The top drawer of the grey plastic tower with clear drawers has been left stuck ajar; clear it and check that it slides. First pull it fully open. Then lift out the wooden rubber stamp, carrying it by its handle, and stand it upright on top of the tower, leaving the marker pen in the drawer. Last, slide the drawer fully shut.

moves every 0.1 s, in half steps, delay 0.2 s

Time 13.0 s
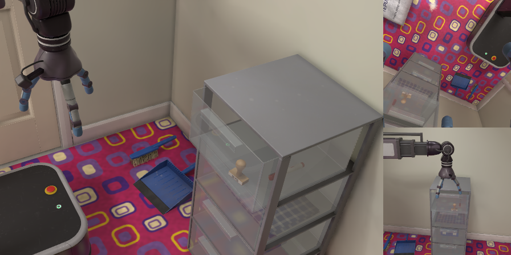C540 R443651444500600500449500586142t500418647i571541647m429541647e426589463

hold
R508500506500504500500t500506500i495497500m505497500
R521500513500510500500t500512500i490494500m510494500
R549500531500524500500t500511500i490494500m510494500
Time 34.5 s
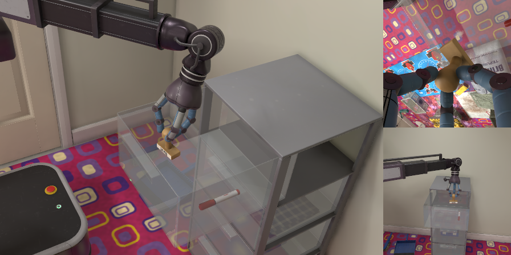C540 R498684468470594482585517450026t500479646i519510646m482510645e493626488

hold
R508500506
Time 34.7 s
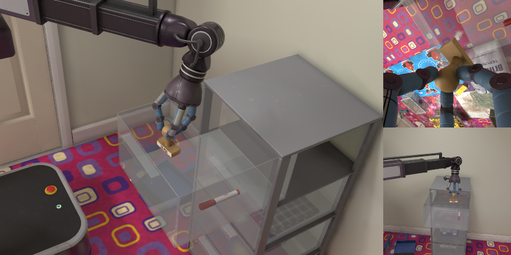C540 R498682468471594483585517450026t500479646i519510646m482510645e493625488

R521500513
R545500527t500508497m505496498
R567500539
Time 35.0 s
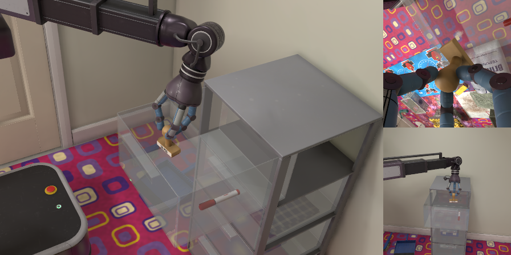C540 R498682468471594483585517450026t500479646i519510646m482510645e493625488

R589500553
R604500561
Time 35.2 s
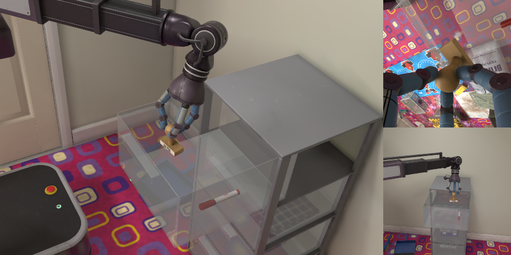C540 R502682470471594483585517450026t500479646i519510646m482510645e498625490

R611500565
R613500567
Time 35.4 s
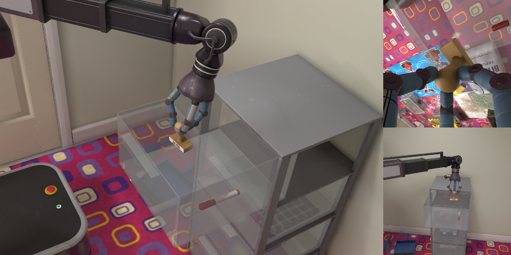C540 R508682473471594483585517450026t500479646i519510646m482510645e502625492

R614500568
R614500568
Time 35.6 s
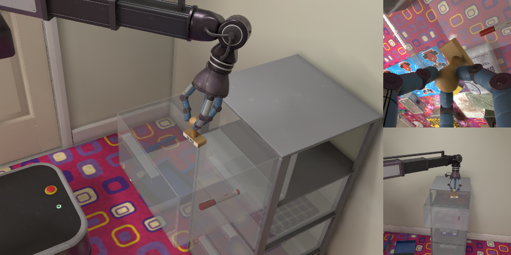C540 R517682479470594482585517450026t500479646i519510646m482510645e511625497

R614500568
R614500568
